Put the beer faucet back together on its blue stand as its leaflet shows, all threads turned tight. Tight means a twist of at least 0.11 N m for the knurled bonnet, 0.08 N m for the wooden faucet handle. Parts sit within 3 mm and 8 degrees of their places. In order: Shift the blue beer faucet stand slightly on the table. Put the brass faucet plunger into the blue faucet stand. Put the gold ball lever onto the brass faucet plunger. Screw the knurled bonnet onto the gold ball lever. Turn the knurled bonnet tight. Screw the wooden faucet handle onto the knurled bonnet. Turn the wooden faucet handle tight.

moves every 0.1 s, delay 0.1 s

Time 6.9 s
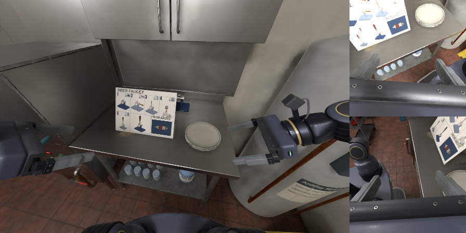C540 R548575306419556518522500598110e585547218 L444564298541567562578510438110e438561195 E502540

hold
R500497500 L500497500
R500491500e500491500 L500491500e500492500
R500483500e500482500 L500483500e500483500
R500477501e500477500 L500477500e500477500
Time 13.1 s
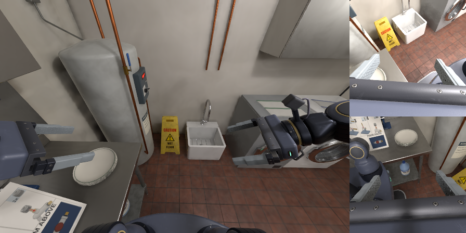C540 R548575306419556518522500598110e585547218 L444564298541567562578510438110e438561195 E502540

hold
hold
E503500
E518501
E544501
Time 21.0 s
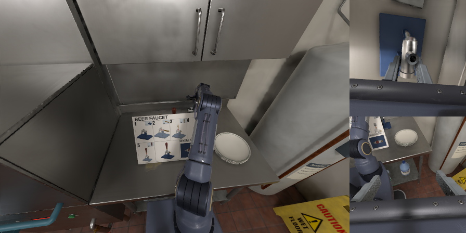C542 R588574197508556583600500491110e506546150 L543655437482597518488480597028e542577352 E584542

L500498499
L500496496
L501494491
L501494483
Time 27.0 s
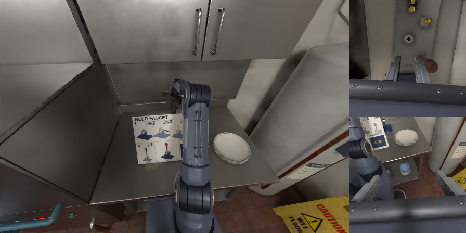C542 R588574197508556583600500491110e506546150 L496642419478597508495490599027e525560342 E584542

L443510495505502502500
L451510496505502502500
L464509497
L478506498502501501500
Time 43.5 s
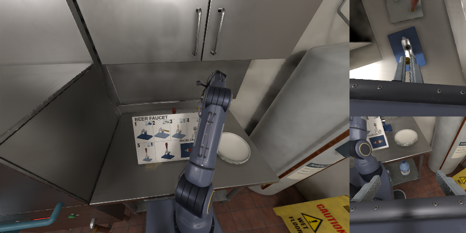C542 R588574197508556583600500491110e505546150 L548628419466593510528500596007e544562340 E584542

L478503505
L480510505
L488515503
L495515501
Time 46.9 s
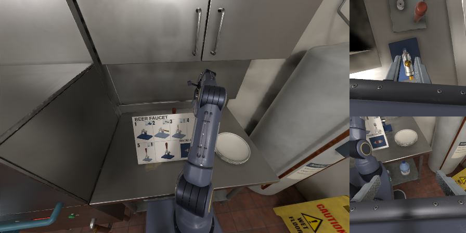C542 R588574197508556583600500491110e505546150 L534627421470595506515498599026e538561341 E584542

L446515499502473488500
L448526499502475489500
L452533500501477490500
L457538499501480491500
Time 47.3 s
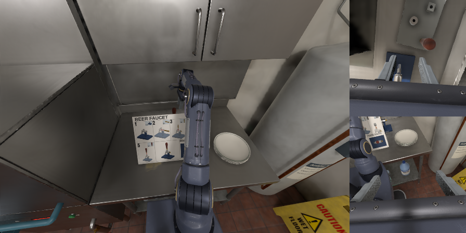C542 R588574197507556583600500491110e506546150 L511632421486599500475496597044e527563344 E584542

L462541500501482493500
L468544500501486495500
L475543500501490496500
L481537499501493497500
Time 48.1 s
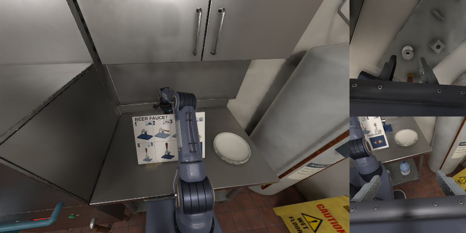C542 R588574197508556583600500491110e506546149 L489662421500600500444500583044e515576353 E584542

hold
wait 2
L501499499
hold
hold
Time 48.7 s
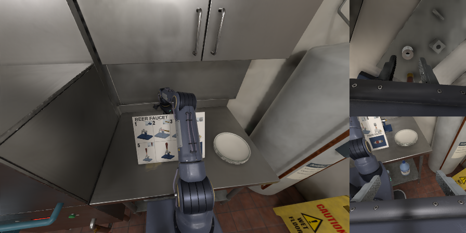C542 R588574197508556583600500491110e506546150 L489662421500600500444500583044e515576353 E584542

hold
L501507499
L501516499
L501523499
L500522499
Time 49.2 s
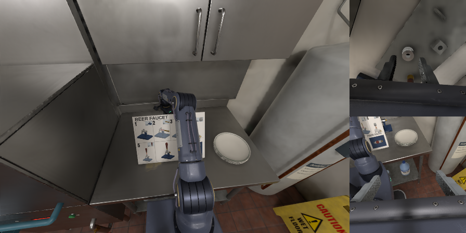C542 R588574197508556583600500491110e506546150 L489665422500600500444500583044e516577354 E584542

L500520499
L500516499
L500508499
hold
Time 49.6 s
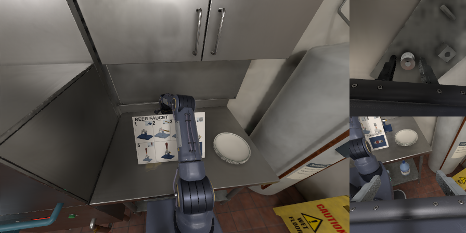C542 R588574197508556583600500491110e506546150 L489674422500600500444500583044e515581356 E584542

hold
L500498499500500500460
L500499499500500500460
L500499499500500500460
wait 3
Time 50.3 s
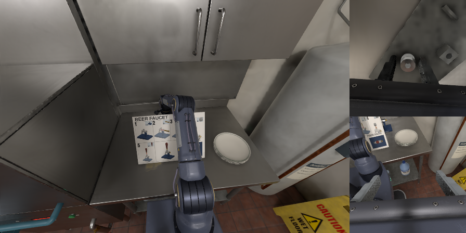C542 R588574197508556583600500491110e506546150 L489675422500600500444500583044e515581356 E584542

hold
L500499499500500500466
hold
hold
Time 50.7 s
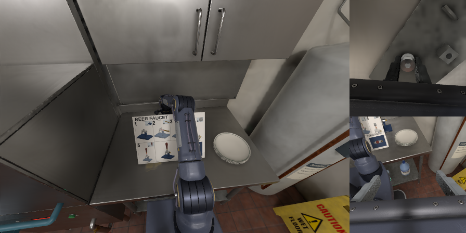C542 R588574197508556583600500491110e506546150 L489675422500600500444500583026e515581356 E584542

L500497499
L500488499
L500476499
L501466498500499500500
L504461498500496500500
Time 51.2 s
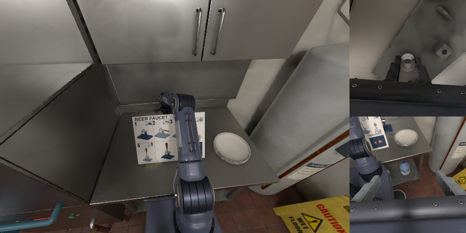C542 R588574197508556583600500491110e506546149 L489668421500600500444500583026e515579355 E584542

L512456497500486500500
L521451496500476500500
L532453497500470500500
L540459500500470500500
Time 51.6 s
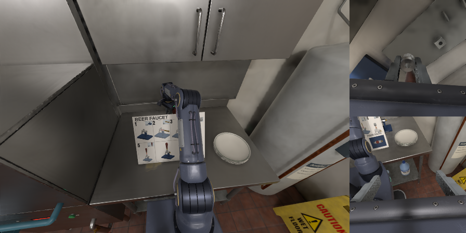C542 R588574197508556583600500491110e506546150 L496650421500600500426500567026e519570350 E584542

L546466504500471500500
L549471506500473500500
L551478506500474500500
L551484507500474500500
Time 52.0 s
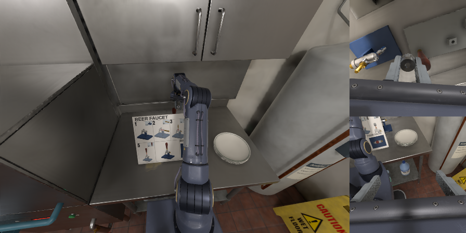C542 R588574197508556583600500491110e506546150 L515636423500600500405500532026e527566346 E584542

L550492507500475500500
L548497507500477499500
L538500506500482499500
L528500504500486500500
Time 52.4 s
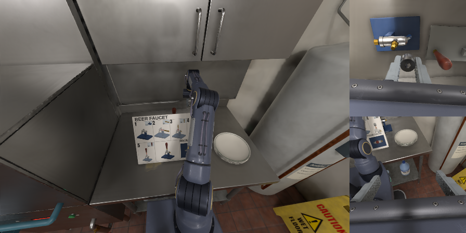C542 R588574197508556583600500491110e505546150 L535634426500600500400500498026e535568347 E584542

L515500501500492500500
hold
hold
hold
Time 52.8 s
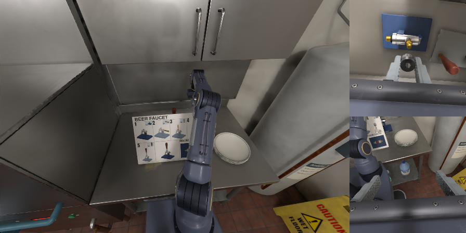C542 R588574197508556583600500491110e506546150 L541634427500600500401500488026e539571349 E584542

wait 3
L499499499
hold
hold
L499498499
L499499497
L501500489
L502503482e506483485
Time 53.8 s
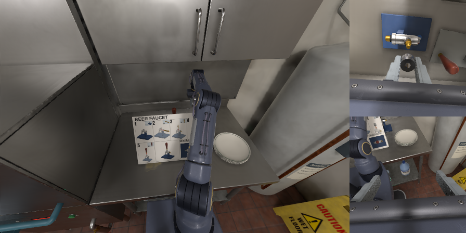C542 R588574197508556583600500491110e506546150 L541634427500600500401500488026e538571349 E584542

L501509485
L500516491
L500518497
L500514499
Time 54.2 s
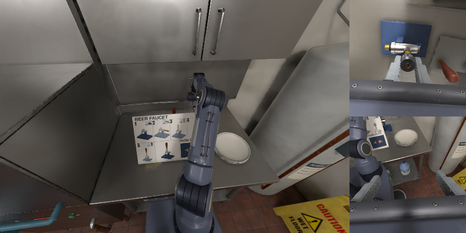C542 R588574197508556583600500491110e506546150 L541638422500600500401500488026e540566345 E584542

L500510499
L499509499
L499508499
L500507499
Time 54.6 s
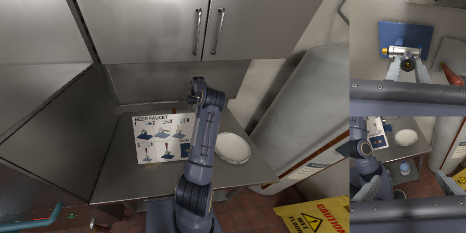C542 R588574197508556583600500491110e506546150 L541644422500600500401500488026e541567345 E584542

hold
L500502499
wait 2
L500500499
L500498500
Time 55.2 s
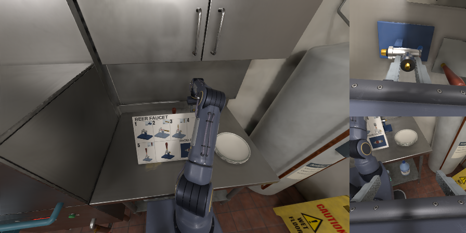C542 R588574197508556583600500491110e506546150 L541645422500600500401500488026e541568346 E584542

L500497500
L500498500
L500501499
L500503499
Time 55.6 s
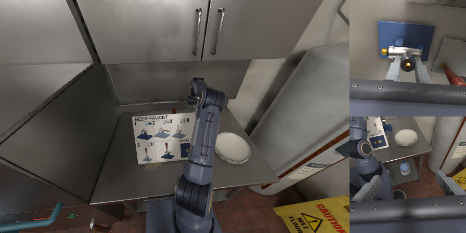C542 R588574197508556583600500491110e506546150 L541645422500600500401500488026e541568346 E584542

hold
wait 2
L499501499
L499500498500503500500
L499500498500516500500
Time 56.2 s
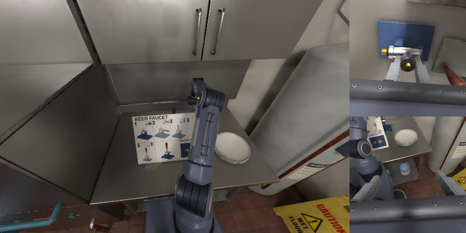C542 R588574197508556583600500491110e506546150 L542645422500600500401500488026e541568346 E584542

L499500498500529500500
L500500498500537500500
L501500499500534500500
L501499499500507500500
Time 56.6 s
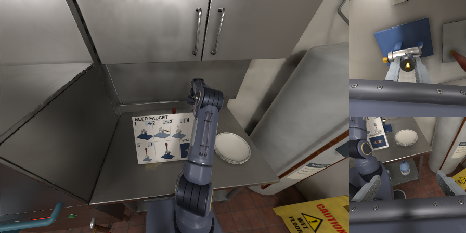C542 R588574197508556583600500491110e506546150 L542646422500600500405500530026e539567346 E584542

L500499500500478500500
L500499500501464500500
L500498500501468500500
L500498500501493500500
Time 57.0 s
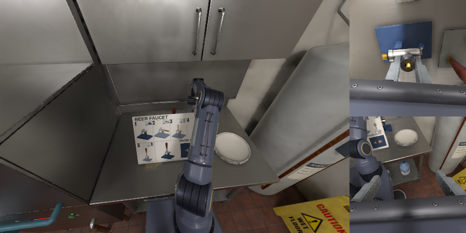C542 R588574197508556583600500491110e506546150 L542646422500600500400500502026e540568346 E584542

L500498501500521500500
L499499501500536499500
L499499501501534499500
L498499500501509500500
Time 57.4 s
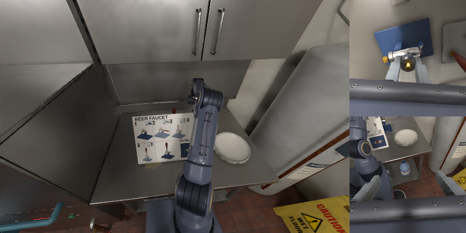C542 R588574197508556583600500491110e506546150 L542646422500600499404500529026e539568346 E584542

L498498500501480500500
L498499499500465500500
L499499499500464500500
L500500500500477501500
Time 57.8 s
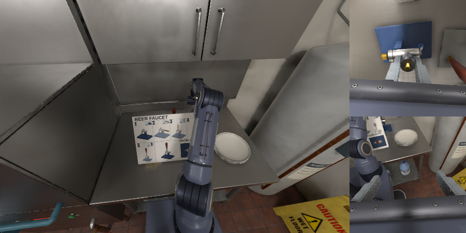C542 R588574197508556583600500491110e506546150 L541646422501600500400501502026e540568346 E584542

L500500500
hold
hold
L500500499
L501500498501502500500
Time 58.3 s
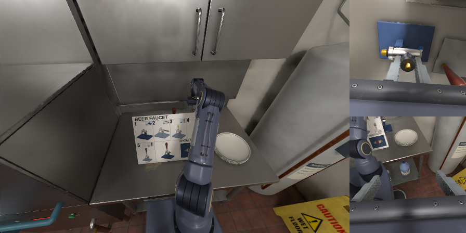C542 R588574197508556583600500491110e506546150 L542646422500600500401500488026e541568346 E584542

L501499498501515500500
L501498499500530500500
L501499501500537500500
L501499501500533499500
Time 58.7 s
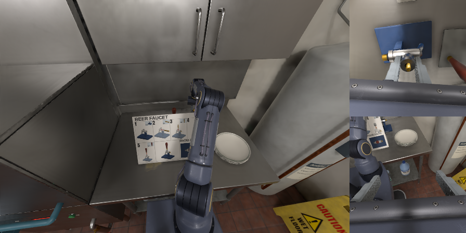C542 R588574197508556583600500491110e506546150 L542646422499600500401499517026e540567346 E584542

L500499502500507499500
L499499502501479500500
L499499502501465500500
L499499501501466500500
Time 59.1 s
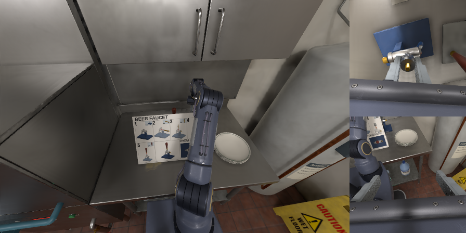C542 R588574197508556583600500491110e506546150 L542646422500600500401500516026e539568347 E584542

L498499501501492500500
L498499500501520500500
L498499499501535500500
L498499499501533500500
